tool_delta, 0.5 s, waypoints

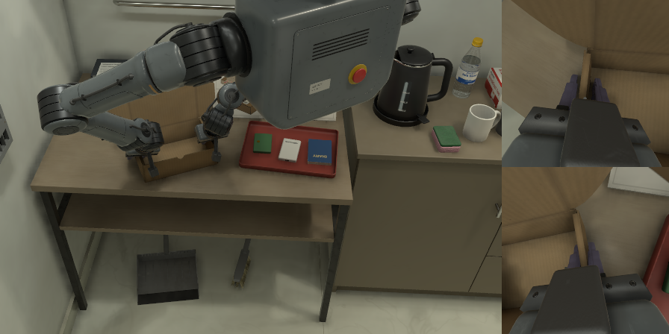R -121 1170 1383, -23 79 57, 93 1 36, 14. L -336 1174 1308, -35 78 51, 92 20 34, 30. Base. Camera 1202, 1 68 73, 100 -2 0

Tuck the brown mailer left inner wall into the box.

R500501501499500502486 L492503505501507501498 B500500500
